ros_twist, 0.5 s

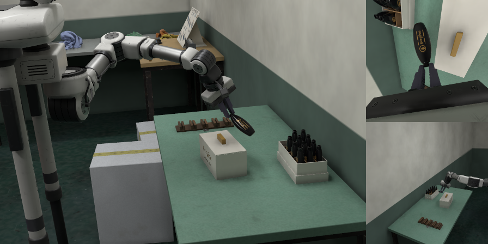R 764 147 180, 40 21 -89, -82 -36 -45, 12. Base. Camera 444 -1429 708, 9 94 -33, 99 -12 -6

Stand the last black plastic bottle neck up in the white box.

twist: {linear: {x: 0.125, y: -0.096, z: 0.050}, angular: {x: 0.63, y: 0.06, z: -1.60}}
gripper: {position: 0.000}
cmd_vel: {linear: {x: 0.000, y: 0.000}, angular: {z: 0.000}}
